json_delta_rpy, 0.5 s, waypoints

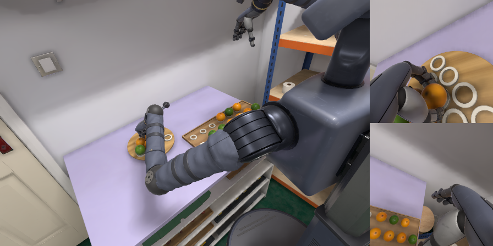R 500 -59 453, 0 0 -100, 100 0 0, 96, tips 15 -12 123, 21 106 124, 4 106 125, -13 107 122, -28 104 102. L 595 421 49, 0 -1 -100, -82 -57 0, 43, tips 15 -18 124, 24 -76 125, 7 -75 125, -10 -42 56, -22 -42 51. Base. Camera -197 464 706, 75 -23 -62, -38 -92 -11

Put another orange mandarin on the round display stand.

{"right": {"position": {"x": 0.3, "y": -0.3, "z": -0.3}}, "left": {"position": {"x": 0.1, "y": 0.1, "z": -0.1}, "rotation": {"roll": 0.6, "pitch": 0.0, "yaw": 0.0}, "grip": 0.56, "thumb": {"thumb_x": -0.1, "thumb_y": 6.0, "thumb_z": 0.2}, "index": {"index_x": 0.3, "index_y": -6.0, "index_z": 0.1}, "middle": {"middle_x": 0.0, "middle_y": -6.6, "middle_z": 0.2}, "ring": {"ring_x": -0.1, "ring_y": -0.1, "ring_z": 1.4}, "little": {"little_x": 0.2, "little_y": 0.5, "little_z": 2.0}}, "base": {"forward": 0.0, "left": 0.0, "turn_left": -0.1}}
